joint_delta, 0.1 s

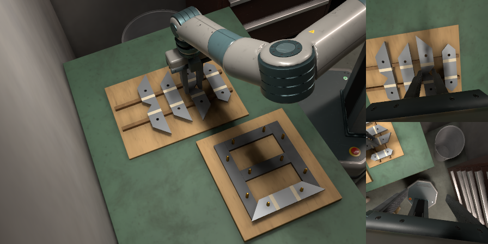R joints 108 20 -73 128 -62 97 -67, 361 -34 293, 0 0 -100, 0 -100 0, 128. L joints 104 53 -119 108 -87 71 -10, 573 336 44, 0 0 -100, -88 -47 0, 32. Torso joints 644. Base. Camera 448 1058 998, 12 -52 -84, -99 -12 -7

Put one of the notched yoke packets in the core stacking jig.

R501500500501500499502500 L535524513514524538485490 B500500500
